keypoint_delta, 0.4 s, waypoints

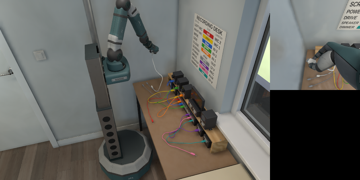R 84 845 1660, -20 78 60, 95 31 -10, 6, tips 16 33 124, 15 64 126, 7 45 63. Base. Camera 1219, -5 60 80, 100 9 0

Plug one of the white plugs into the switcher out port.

R500492502506503499494499500t501508498i501491498m500500500 B500500500
